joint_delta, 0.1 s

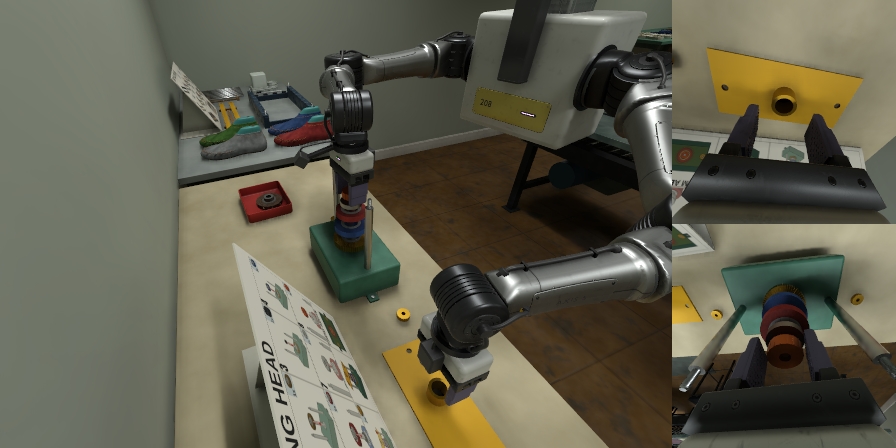R joints 89 12 -88 77 88 -91 -110, 580 -2 213, 0 0 -100, -9 -100 0, 48. L joints 68 39 -72 64 73 -86 12, 639 348 75, 0 0 -100, 19 98 0, 58. Torso joints 310. Base. Camera 907 492 572, -40 -69 -60, -85 52 -4

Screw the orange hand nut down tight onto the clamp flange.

R507500496500507502440460 L503501501502501497501500 T497 B500500500
